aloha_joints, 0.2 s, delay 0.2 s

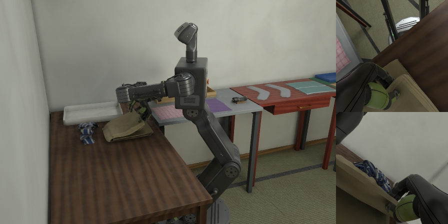R joints 15 71 -54 121 -38 -20 97, 440 -213 100, 50 27 -82, 73 39 57, 4, tips 16 41 123, 22 61 126, 4 59 126, -13 55 122, -28 54 109. L joints 80 4 -100 99 81 -80 -54, 349 -48 101, 49 27 -83, 73 40 55, 3, tips 21 -41 123, 21 -61 126, 4 -57 125, -13 -54 122, -28 -54 109. Torso joints 447. Base. Camera -127 1755 899, 15 -92 -37, -99 -16 -1
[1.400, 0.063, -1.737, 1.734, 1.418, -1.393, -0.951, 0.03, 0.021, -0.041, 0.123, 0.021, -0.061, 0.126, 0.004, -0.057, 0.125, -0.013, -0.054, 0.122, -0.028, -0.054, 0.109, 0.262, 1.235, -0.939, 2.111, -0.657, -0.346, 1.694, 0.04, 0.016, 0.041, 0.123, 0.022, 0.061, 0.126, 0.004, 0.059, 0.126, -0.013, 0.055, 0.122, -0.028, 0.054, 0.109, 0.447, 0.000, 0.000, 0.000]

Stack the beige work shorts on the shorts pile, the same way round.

[1.361, -0.015, -1.794, 1.731, 1.336, -1.387, -0.853, 0.00, 0.019, -0.066, 0.111, 0.020, -0.042, 0.119, 0.004, -0.050, 0.122, -0.012, -0.053, 0.122, -0.028, -0.054, 0.109, -0.076, 1.186, -0.667, 2.065, -1.100, -0.290, 2.016, 0.00, 0.019, 0.066, 0.111, 0.020, 0.041, 0.118, 0.004, 0.051, 0.121, -0.013, 0.052, 0.121, -0.028, 0.054, 0.109, 0.447, 0.000, 0.000, 0.000]
